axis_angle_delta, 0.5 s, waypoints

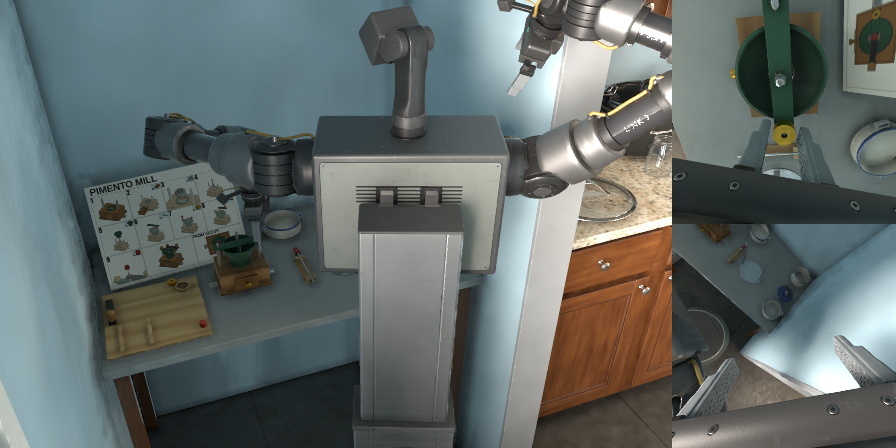R 217 -226 714, 52 20 -83, 85 -22 48, 110. L 446 399 146, 0 0 -100, 99 10 0, 31. Base. Camera -1101 55 1201, 83 6 -55, 6 -100 -3

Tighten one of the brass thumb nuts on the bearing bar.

right position: 0.0 0.0 0.0
left position: 0.0 0.0 0.1; rotation: 0.00 0.00 1.00 47.1; gripper: 0.0
base: 0.0 0.0 0.0
